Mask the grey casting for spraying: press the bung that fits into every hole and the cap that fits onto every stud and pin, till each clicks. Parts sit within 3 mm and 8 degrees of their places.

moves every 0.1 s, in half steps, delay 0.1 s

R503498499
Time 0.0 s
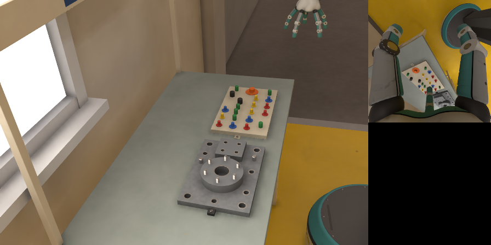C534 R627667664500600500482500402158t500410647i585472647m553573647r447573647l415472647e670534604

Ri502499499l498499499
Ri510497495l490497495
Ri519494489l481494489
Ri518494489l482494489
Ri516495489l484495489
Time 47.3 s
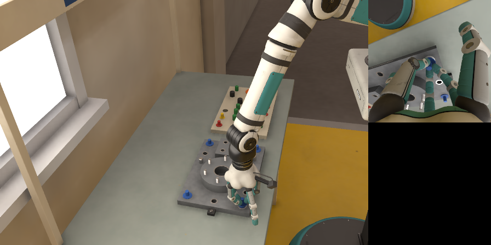C534 R531725464501600503400501503008t500489648i589471645m507509646r492511647l411471645e578574484

R501512503t499518489i503499499m491488491r510485490l497499498
R502514501t499522486i502499499m489484488r512482487l498499499
R502516501i499500500l499500500
R503518502t499522486l501500501
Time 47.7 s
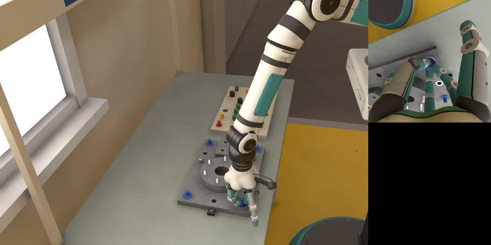C534 R531726464501600503400501503006t500489647i591470644m506508646r492510647l409470644e578576484

R503522502t499522486r512483487l502501501
R503522502t500523484i499500501m489485488
R503524504
R503524504
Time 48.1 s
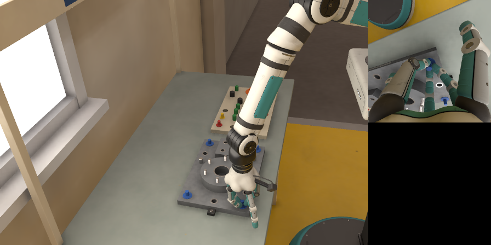C534 R531727464501600502400501503006t500490647i590470645m506508646r493510647l410471645e577577484

R503522504
R503512504
R503502504
R503498504
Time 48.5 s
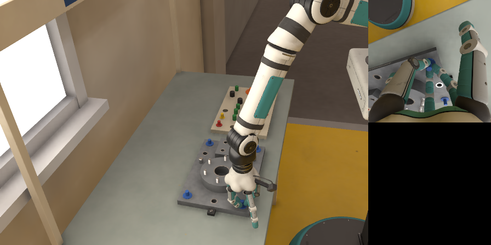C534 R531727464501600503400501503006t500489647i589471645m506508646r493510647l411471645e577577484

R503496504
hold
R501496503
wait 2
R501498503t500512493m494492494r506491494
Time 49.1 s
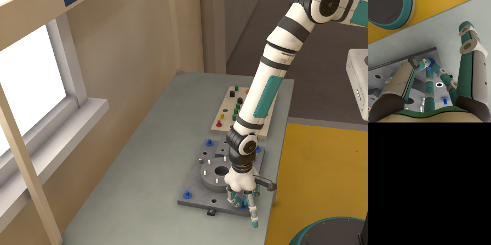C534 R531727464501600503400501503009t500487647i589471645m507509647r492511647l411471645e578576484

Rt500500499m500499500r500499500
Rt500499500m500501500r500501500
R503496502m500501500r500501500
R503486502t500500499m500501499r499501499
R503474504m500501499
R503456511500506500500t500495499i502500499m502503499r497503499l498499499
R505444524500512500500t500491500i512496493m505507500r495506500l488496493
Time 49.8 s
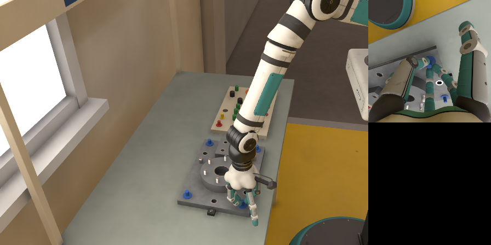C534 R531723464501600503400501503011t500487647i589471645m508511646r491512646l411471645e579572485

R510442552502520501500i516495490l487496492
R516450578502526501500i517495488l487496492
R518466595502530501500i512496491l489496492
R519480602502532501500i509497493l491497494
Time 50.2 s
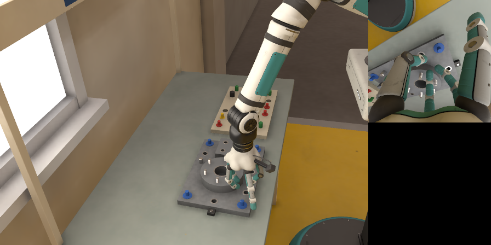C534 R533712477500600503402500520027t500478647i605466635m512517646r487517646l397467637e583561495

R519490602501530503500l492497494
R519496602501530503500
R520498603503532502500i501500499
R519498605503530502500l499500499
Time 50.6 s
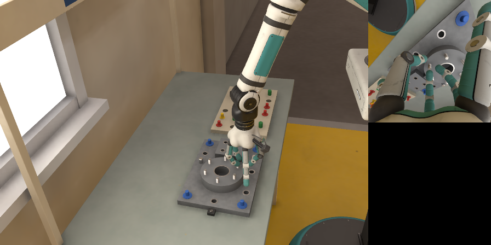C534 R537711499500600503409498542028t500478647i611464630m513517646r487518646l389464631e583557507

R519498605501530503500
R520498603501530503500i502499498l498499498
R520498603502532501500
R520498603503532502500
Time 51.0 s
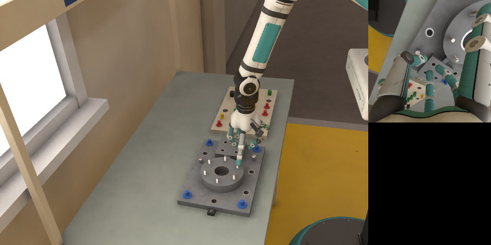C534 R541710522499600504422497562028t500478647i611464631m513517646r487518646l389464631e584555521

R519498605503530504500i501500499l499500499
R519500605501530503500
R519502602501530503500
R519504602503530502500
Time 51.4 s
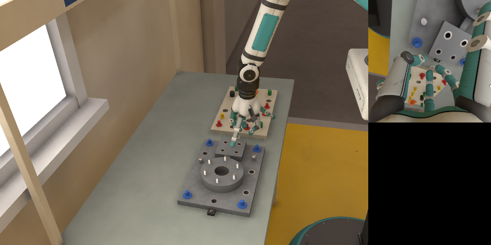C534 R544711545498600505439495579028t500478647i612464630m513517646r487518646l388464630e586555534

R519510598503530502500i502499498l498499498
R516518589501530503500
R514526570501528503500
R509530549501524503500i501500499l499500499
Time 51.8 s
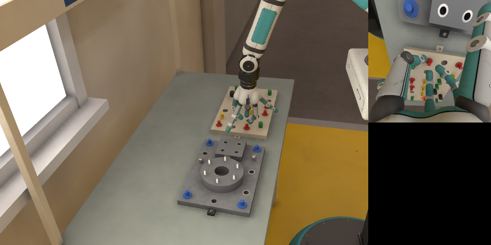C534 R548714565498600506458494591028t500478647i613463629m513517646r487518646l388463630e587559546

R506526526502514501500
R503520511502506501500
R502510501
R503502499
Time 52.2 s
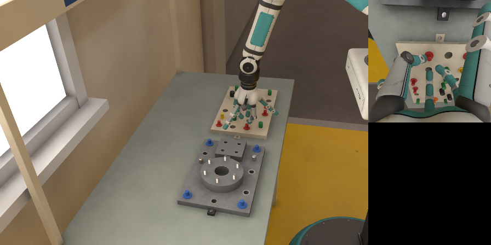C534 R549720570498600506467493594028t500478647i612464630m513517646r487518646l389464631e585563549

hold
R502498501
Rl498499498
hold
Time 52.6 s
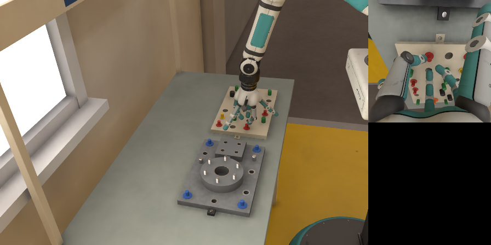C534 R549720570497600507467493594028t500478647i612464630m513517646r487518646l389464631e585563549

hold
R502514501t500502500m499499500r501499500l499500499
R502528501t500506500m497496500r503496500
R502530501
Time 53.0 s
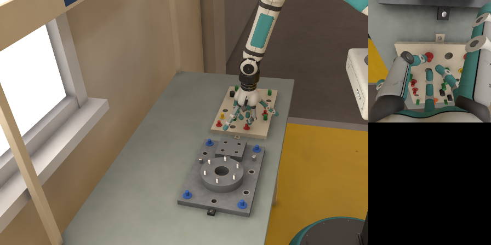C534 R549722570498600507467493594027t500479647i612464630m513517646r487518647l388463629e584565550

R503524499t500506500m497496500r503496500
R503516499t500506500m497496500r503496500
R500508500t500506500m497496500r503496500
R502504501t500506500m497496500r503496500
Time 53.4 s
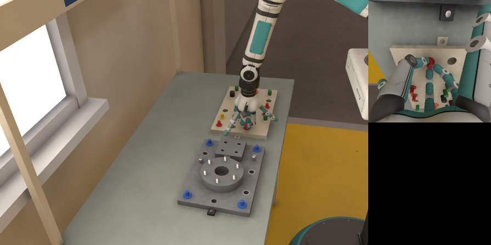C534 R549727570498600507467493594014t500486647i612464630m509512647r490513647l389464631e582569551

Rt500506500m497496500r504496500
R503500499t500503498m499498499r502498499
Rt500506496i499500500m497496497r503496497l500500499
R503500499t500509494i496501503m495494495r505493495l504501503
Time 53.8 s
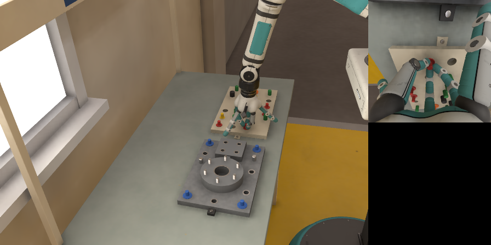C534 R549727570497600507467493594010t500489648i612464630m508511648r492512648l389464631e582569551

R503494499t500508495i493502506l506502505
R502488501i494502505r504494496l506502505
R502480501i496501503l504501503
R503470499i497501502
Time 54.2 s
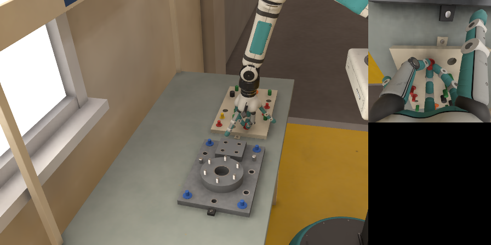C534 R549726570497600507467493594008t500490647i603467638m507510647r492511647l398467638e583567550

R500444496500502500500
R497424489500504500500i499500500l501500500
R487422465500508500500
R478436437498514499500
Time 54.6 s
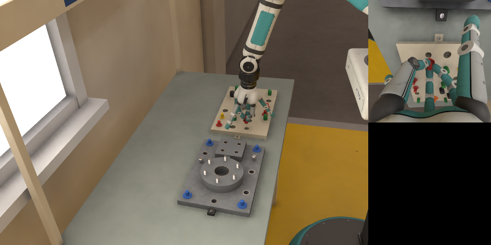C534 R548713568497600507469493595008t500490647i597468642m507510646r492511647l402468642e589556545

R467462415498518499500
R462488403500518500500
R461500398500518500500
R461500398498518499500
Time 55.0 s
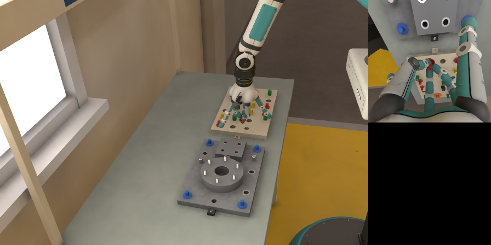C534 R540706549499600507481493598008t500490647i595469643m507510646r492511647l405469643e587554532

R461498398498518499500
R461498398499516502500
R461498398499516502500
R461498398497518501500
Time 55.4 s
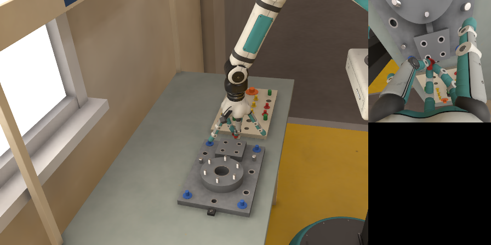C534 R531707526500600507494493600008t500490647i595469643m507510646r492511647l406469643e583557518

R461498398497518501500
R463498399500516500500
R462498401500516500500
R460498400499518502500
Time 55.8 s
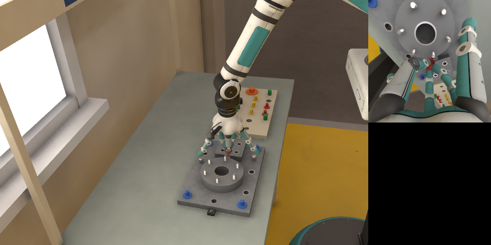C534 R522706503501600508507492599008t500490647i595469643m507510646r492511647l406469643e580562506

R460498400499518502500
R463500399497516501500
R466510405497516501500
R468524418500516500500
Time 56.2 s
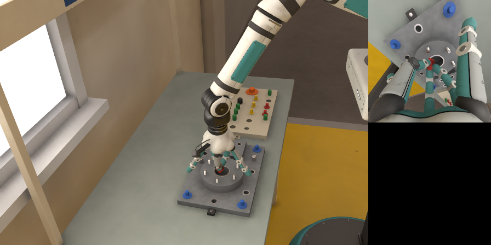C534 R513707481502600507521493598008t500490647i595469643m507510646r492511647l406469643e577570495

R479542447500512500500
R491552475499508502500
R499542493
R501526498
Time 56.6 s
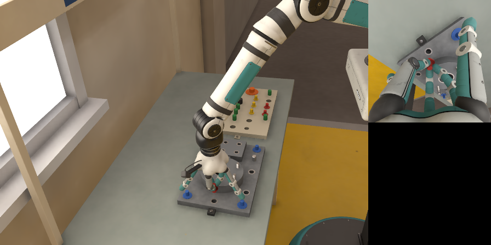C534 R509717471503600507529492595008t500490647i595469643m507510646r492511647l406469643e573580490

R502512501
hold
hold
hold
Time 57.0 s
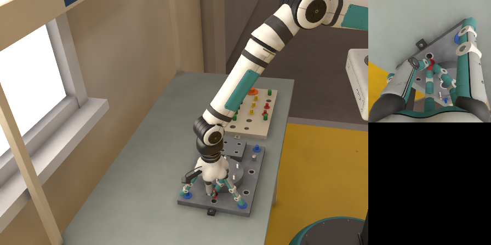C534 R509719470502600507529493596009t500489647i595469643m507510646r492511647l406469643e573581490

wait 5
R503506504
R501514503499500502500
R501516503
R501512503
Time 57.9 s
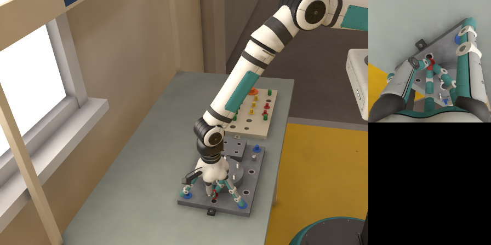C534 R509722471501600507529493596009t500489647i595469643m507510646r492511647l406469643e572583490

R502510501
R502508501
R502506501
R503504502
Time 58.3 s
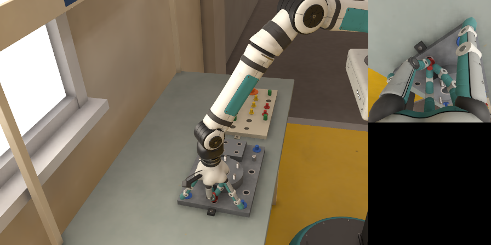C534 R509724471501600507529493596009t500489647i595469643m507510646r492511647l406469643e572585489

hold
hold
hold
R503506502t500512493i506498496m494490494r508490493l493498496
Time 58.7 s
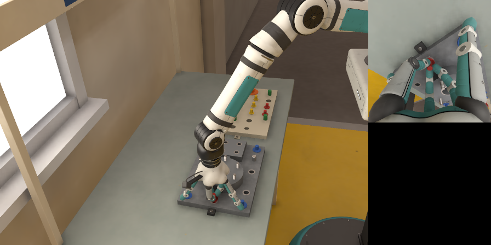C534 R509725471501600507529493596009t500489647i595469643m507510646r492511647l406469643e572585489

R503510502t500519488m490485489r512485488
R503514502t500520486m489485488r512484487l494499496
R503516502i503499498l497499498
R505518503
